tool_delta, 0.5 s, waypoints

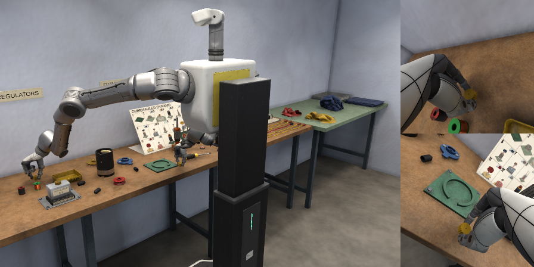R -105 697 1651, -1 100 0, -68 -1 73, 8, tips 16 33 134, 16 68 135, 7 47 71, -11 45 63. L -821 697 1466, -1 100 0, 100 0 -5, 8, tips 16 -34 134, 17 -69 135, 7 -48 71, -11 -44 62. Base. Camera 1538, 0 30 95, 100 -1 0

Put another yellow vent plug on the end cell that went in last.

R488538427470503461492t501520493i503481493m500501497r500501498 L510576421525513509492t502479493i503521493m500499497r500498498 B500500500
